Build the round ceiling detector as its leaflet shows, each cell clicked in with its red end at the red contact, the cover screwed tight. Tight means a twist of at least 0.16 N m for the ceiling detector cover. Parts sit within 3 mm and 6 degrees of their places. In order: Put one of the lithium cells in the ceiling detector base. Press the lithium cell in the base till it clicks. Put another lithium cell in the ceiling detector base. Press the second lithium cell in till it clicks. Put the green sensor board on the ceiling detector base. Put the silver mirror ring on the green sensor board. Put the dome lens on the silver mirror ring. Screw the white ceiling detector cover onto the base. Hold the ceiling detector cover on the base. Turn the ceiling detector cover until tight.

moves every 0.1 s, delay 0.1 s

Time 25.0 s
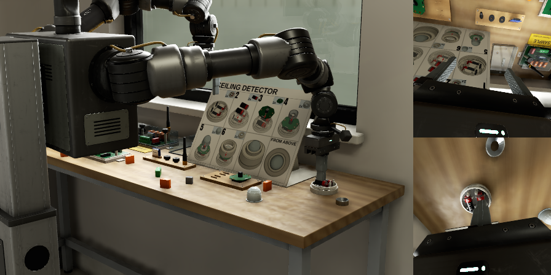C513 R577622639500600500431500427000e548529590 L495572728500600500437500577110e433492722

R500514499
R500514499
R500513499
hold
hold
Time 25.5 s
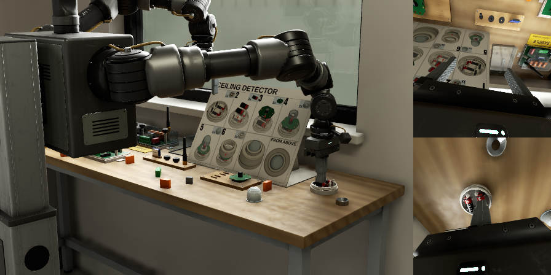C513 R577623639501600501431501427000e548530590 L495571728500600500437500577110e433492722

R500502499
R498490499
R491478499
R481468499
R462473498e501477483
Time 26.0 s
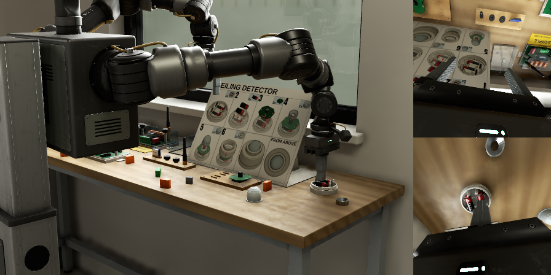C513 R577620639500600500431500427000e548528589 L496572728500600500436500577110e433492722

R449482498500500500536
R442493501
R442498506
R443501513
R444501521
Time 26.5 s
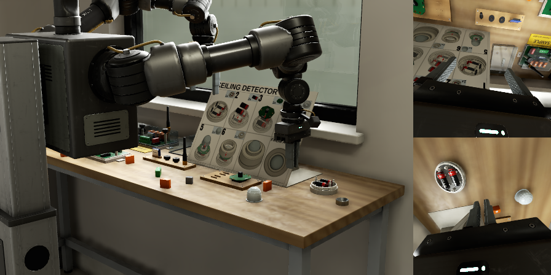C513 R554612639501600500431501427017e548521583 L495572728500600500436500577110e433492722

R448500529
R452500535e485493542
R457503537e481490545
R462506535e480494543
R473510525
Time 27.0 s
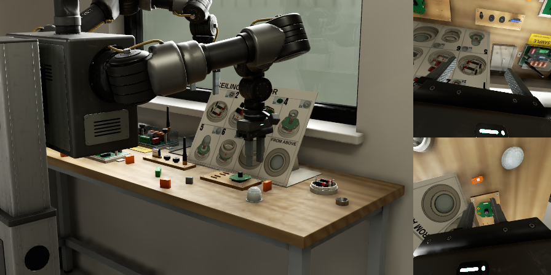C513 R529613653500600500431500427036e543519599 L495572728500600500437500577110e433492722

R485513515
R495510505
hold
hold
hold
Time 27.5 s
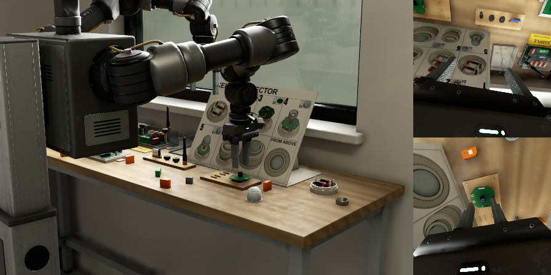C513 R522617660500600500431500427036e539522608 L495572728500600500437500577110e433492722

hold
R499506500
R499512499
R499516499
R500515499
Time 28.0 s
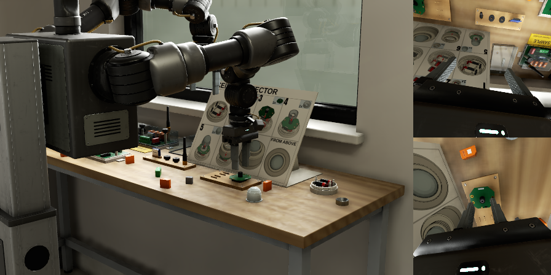C513 R522619660500600500431500427036e539523608 L495572728500600500437500577110e433492722

R499512500
R499507500500500500472
hold
hold
hold
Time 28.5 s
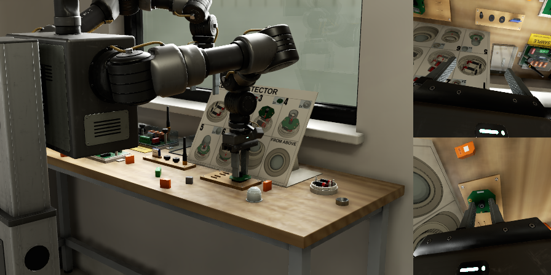C513 R521624660500600500431500427022e540527609 L495572728500600500437500577110e433492722

hold
hold
R500498500500501500500
R501489499500504500500
R503478497500508500500
R511470491500517500500
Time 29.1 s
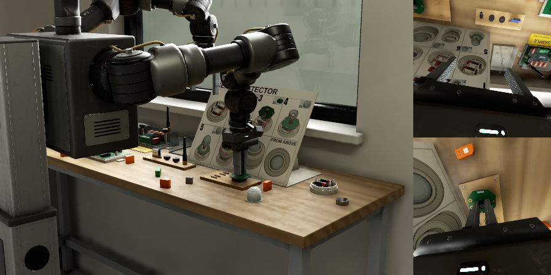C513 R522622660500600500429500430013e540526609 L495572728500600500437500577110e433492722

R521469483500525500500
R533477473500531500500e514486464
R541487467500533500500e515492460
R547495465500534500500e513493460
R550498470500534500500e509494467
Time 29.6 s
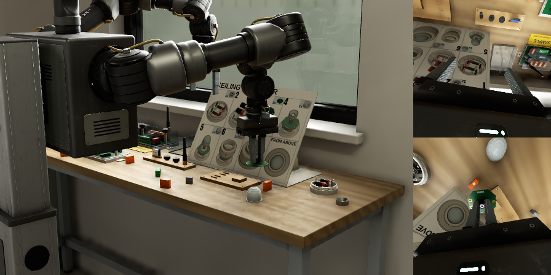C513 R535611649500600500405500468013e545519595 L495572728500600500437500577110e433492722

R553499477500534500500e506497476
R555500484500534500500
R558501492500534499500
R558501499499534499500
R556502503499533499500
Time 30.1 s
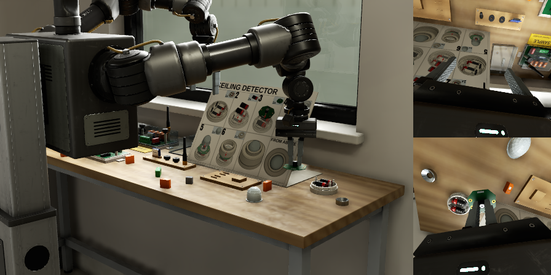C513 R562611640500600500403500525013e548520584 L495572728500600500436500577110e433492722

R550505505500530500500
R534510504500522499500
R520513502500514499500
R508510501500506499500
hold
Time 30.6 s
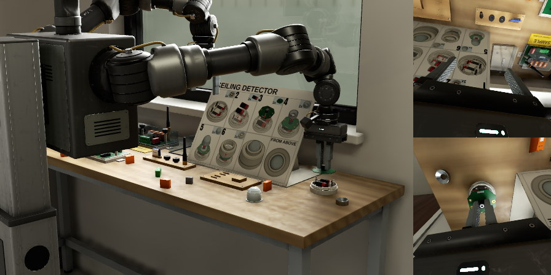C513 R580615641500600500420500560013e547526593 L495572728500600500437500577110e433492722

hold
R499500501
hold
R499503500
R500509501
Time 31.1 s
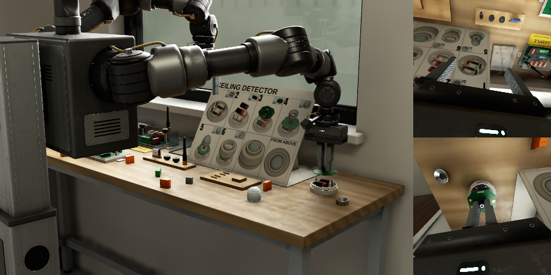C513 R580615642500600500421500561013e546527594 L495572728500600500437500577110e433492722

R500512501
R500511501
R500509500
R499508500
R499506500
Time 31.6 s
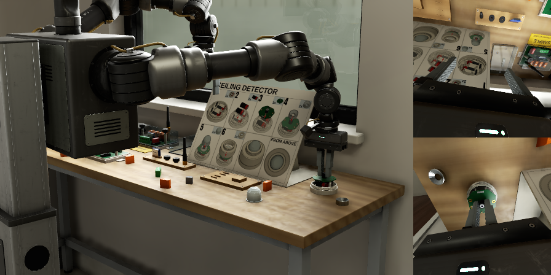C513 R580620642500600500421500561013e547531594 L495572728500600500437500577110e433492722

hold
R500501500
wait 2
R500501500500500500510
R500501500500500500508
hold
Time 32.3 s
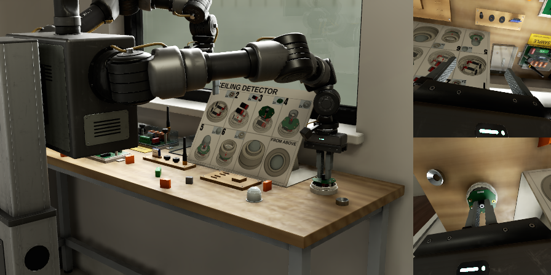C513 R580621642500600500421500561019e547531594 L495572728500600500437500577110e433492722

hold
R500493500
R500482499
R502472492e501478490
R505470479
